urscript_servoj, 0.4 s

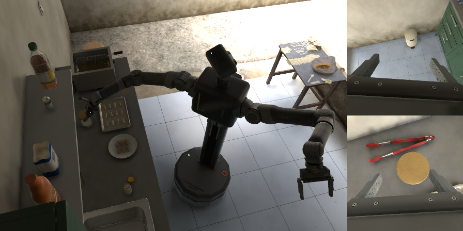R joints 4 70 62 50 -59 39, 422 -800 155, 26 -46 -85, -85 -53 3, 103. L joints 19 116 94 -96 80 35, 456 624 586, 48 49 -73, 53 -82 -20, 110. Torso joints 894. Camera 1189 291 1779, -53 -28 -80, -50 87 3
servoj([0.0718, 1.2194, 1.0789, 0.8647, -1.0300, 0.6758]) # right
rq_move(15) # right
servoj([0.3340, 2.0328, 1.6410, -1.6695, 1.3950, 0.6088]) # left
rq_move(0) # left
set_torso([0.894])

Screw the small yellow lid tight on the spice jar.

servoj([0.0796, 1.1626, 1.3890, 0.7275, -1.2364, 0.6469]) # right
rq_move(27) # right
servoj([0.3333, 2.0330, 1.6407, -1.6687, 1.3938, 0.6084]) # left
